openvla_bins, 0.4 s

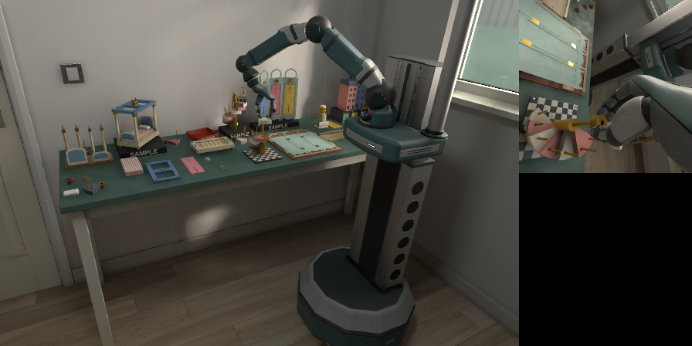R 20 -257 1597, -14 96 23, 98 16 -8, 18, tips 15 29 124, 21 62 125, 4 62 125. Base. Camera 1479, 3 -89 -45

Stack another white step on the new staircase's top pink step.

128 132 130 128 128 128 8 128 128 128 128 128 128 128 128 128 128 128 128
